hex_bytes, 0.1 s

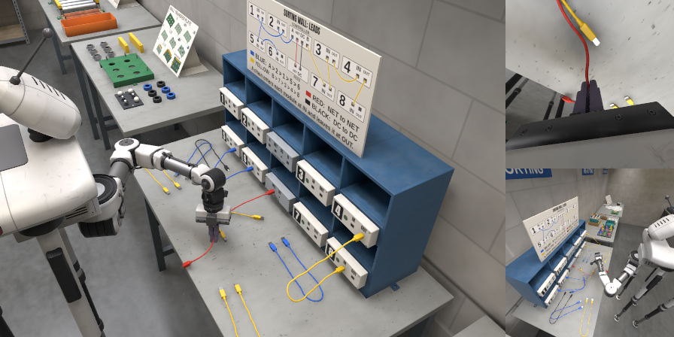R -130 1102 1011, -2 98 -21, 99 0 -12, 3. Base. Camera 1173, 0 62 78, 100 0 0

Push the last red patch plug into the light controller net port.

83982988A7E67F677EFFF800800800
